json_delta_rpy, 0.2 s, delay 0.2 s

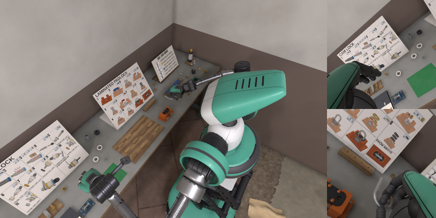R 473 -256 110, 9 -1 -100, 100 0 9, 0, tips 18 37 106, 19 55 108, 7 45 63, -10 43 56, -22 42 51. L 328 498 381, 0 0 -100, -100 0 0, 96, tips 15 12 123, 21 -106 124, 4 -106 125, -13 -107 122, -28 -104 102. Base. Camera -9 557 1127, 37 -52 -77, -82 -57 0

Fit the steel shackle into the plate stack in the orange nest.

{"base": {"forward": -7.7, "left": 30.4, "turn_left": -0.1}}
